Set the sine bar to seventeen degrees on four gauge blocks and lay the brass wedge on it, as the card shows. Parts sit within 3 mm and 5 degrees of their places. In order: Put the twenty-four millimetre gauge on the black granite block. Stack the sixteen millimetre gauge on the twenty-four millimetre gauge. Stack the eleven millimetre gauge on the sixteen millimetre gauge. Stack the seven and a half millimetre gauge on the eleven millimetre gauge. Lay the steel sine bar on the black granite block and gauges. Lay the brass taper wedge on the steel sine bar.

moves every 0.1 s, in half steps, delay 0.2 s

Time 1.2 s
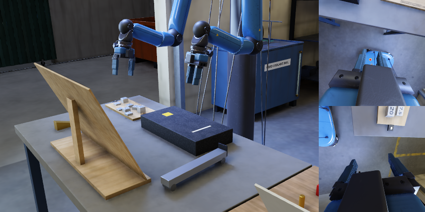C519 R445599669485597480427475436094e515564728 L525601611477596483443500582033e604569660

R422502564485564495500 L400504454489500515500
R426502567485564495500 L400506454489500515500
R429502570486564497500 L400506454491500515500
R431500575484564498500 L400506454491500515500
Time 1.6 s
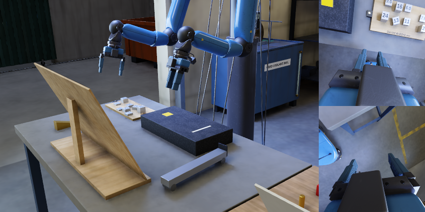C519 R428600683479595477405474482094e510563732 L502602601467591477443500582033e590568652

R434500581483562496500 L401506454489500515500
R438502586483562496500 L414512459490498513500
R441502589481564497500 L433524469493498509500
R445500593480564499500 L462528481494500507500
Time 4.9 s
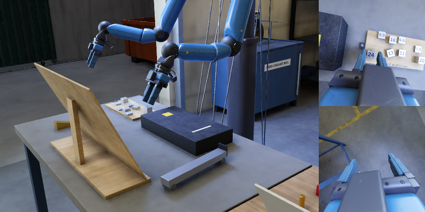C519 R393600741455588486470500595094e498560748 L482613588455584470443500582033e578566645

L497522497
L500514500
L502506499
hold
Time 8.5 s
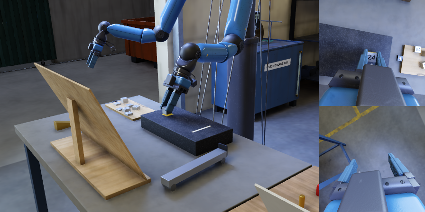C519 R393600741455588486470500595094e498560748 L501608551456584469442500582025e577562631

hold
L500502500500500500510
L500502500500500500506
hold
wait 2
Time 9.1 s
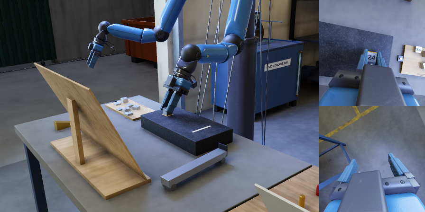C519 R393600741455588486470500595094e498560748 L501608551456584469442500581026e578563631

hold
L500484500
L501462502
L491446510
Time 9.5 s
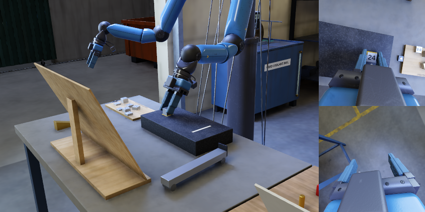C519 R393600741455588486470500595094e498560748 L501607551456584469442499582031e578563631

L474444526
L453462545
L437490562498500501500
L428510572
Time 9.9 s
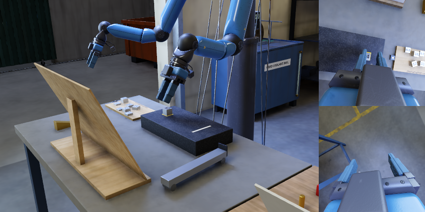C519 R393600741455588486470500595094e498560748 L496597557456584469442500581031e575562632

L425518576
L424516574
L425516576498502501500
L425516576
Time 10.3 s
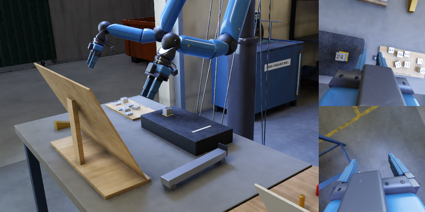C519 R393600741455588486470500595094e498560748 L479600573456584468442500581031e570562637

L426514573
L434520566
L450530553
L470534534501502502500
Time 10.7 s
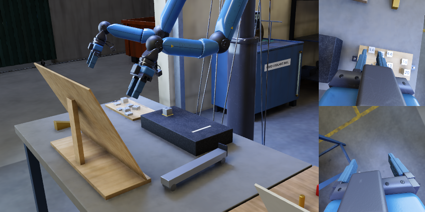C519 R393600741455588486470500595094e498560748 L463604589455583467442501582031e562560641

L488526513
L499516503
L500508500
L500504500
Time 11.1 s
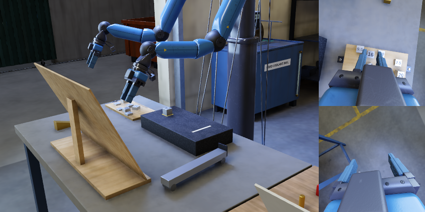C519 R393600741455588486470500595094e498560748 L459610594454583468443500582031e560559642

hold
hold
L502500499
L502500499
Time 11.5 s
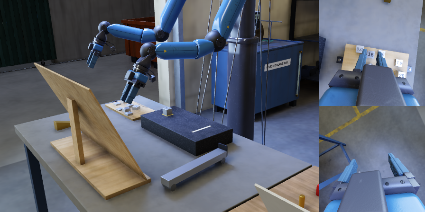C519 R393600741455588486470500595094e498560748 L459611594454583468443500582031e560559642

hold
hold
L497514497500498500500
L496528495
L496528495
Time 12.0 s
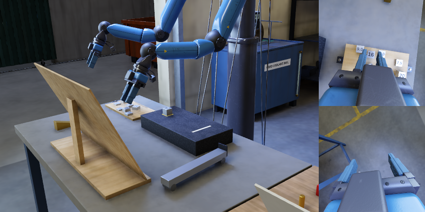C519 R393600741455588486470500595094e498560748 L459612593455583468443500582031e560559642

L497522497
hold
L500502500
hold
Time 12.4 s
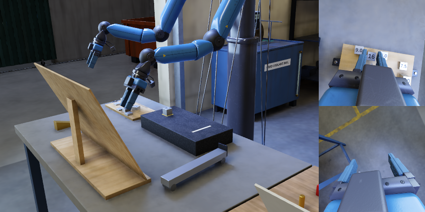C519 R393600741455588486470500595094e498560748 L458617592455583468442500582031e558558641

hold
L501500502500498500469
hold
hold
L502498499
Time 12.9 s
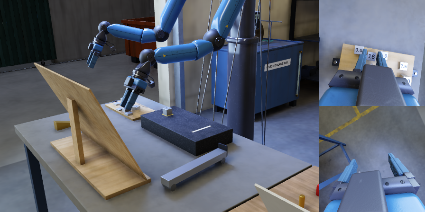C519 R393600741455588486470500595094e498560748 L458617593455583467442500581031e558558641

L502494499
L500474500
L501452497
L516436485
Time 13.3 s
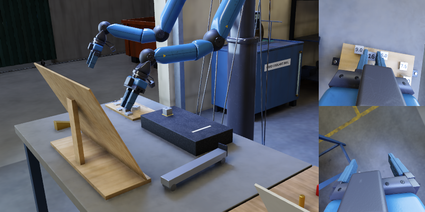C519 R393600741455588486470500595094e498560748 L459616593455583467442500581025e559558641

L535434469
L557452449
L573472434
L578480427
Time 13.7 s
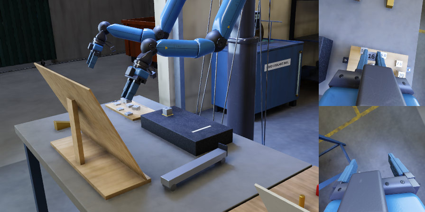C519 R393601741456588486470500595094e498560748 L463603588455583467442500581025e564560640

L578480425
L578480427
L577480428500500500500
L577482428
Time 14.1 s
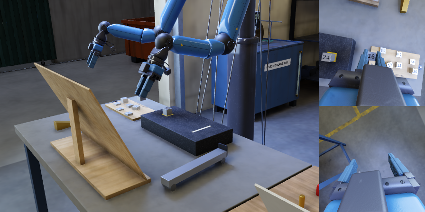C519 R393600741455588486470500595094e498560748 L480598572455583468442500581025e572562637

L575484431
L565496441
L549510456
L527518476
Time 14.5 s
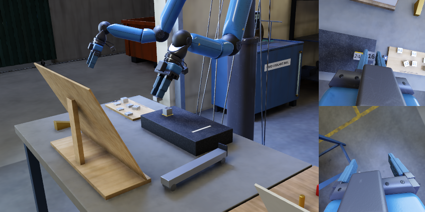C519 R393600741455588486470500595094e498560748 L497595556454583468442500582025e577563632

L508520493
L500514500
hold
L500500500
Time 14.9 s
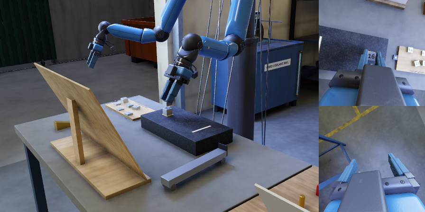C519 R393600741455588486470500595094e498560748 L502599551455583468442500581025e578563632

hold
hold
hold
hold
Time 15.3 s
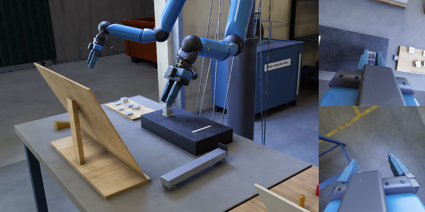C519 R393600741455588486470500595094e498560748 L502599551455583468442500581025e578563632

L500506500
L500512500
L500510500
hold
L500500500500502500500
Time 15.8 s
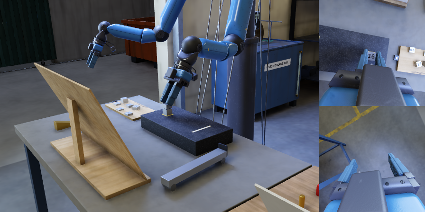C519 R393600741455588486470500595094e498560748 L501601551455583468442500581025e578563632

hold
hold
L500502500500500500510
L500502500500500500508
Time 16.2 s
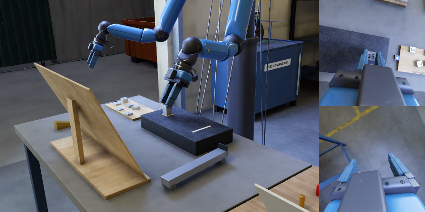C519 R393600741455588486470500595094e498560748 L501601551454583468443500582025e578563632

hold
hold
hold
hold
L500494500
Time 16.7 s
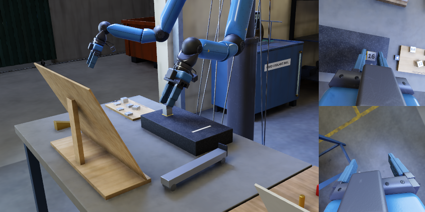C519 R393600741455588486470500595094e498560748 L501602551454583468443500582033e578563632

L500474500
L497454503
L482454525
L466464548
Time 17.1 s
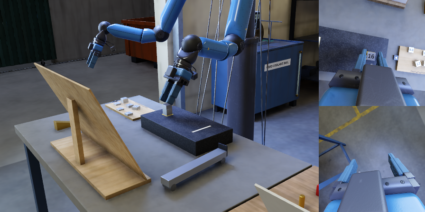C519 R393600741455588486470500595094e498560748 L501596551454583468443500582033e578563631

L452488567500498500500
L441510578
L439520583
L439522583
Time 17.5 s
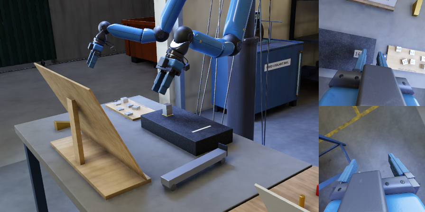C519 R393600741455588486470500595094e498560748 L491593565455583467442500581033e575563636

L439522583
L441520582
L441520582502498499500
L439520583
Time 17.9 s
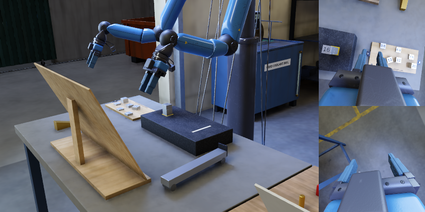C519 R393600741455588486470500595094e498560748 L478598584455583467442500581033e573564642

L439520583
L442522580
L454528562
L470536542
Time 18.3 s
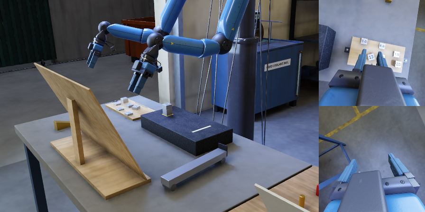C519 R393600741455588486470500595094e498560748 L464603602456583467441500581033e566562646

L485530521
L495520509
L501514502
hold
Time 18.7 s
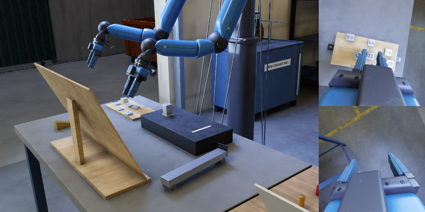C519 R393600741455588486470500595094e498560748 L460609608456583467441500581033e564561648

L502502499
hold
hold
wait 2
L497512499
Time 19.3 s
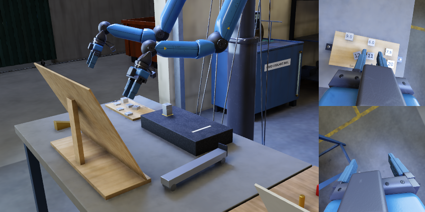C519 R393600741455588486470500595094e498560748 L460610608455583468441500581033e564561648

L494524496
L494528496
L497528497
L498522496
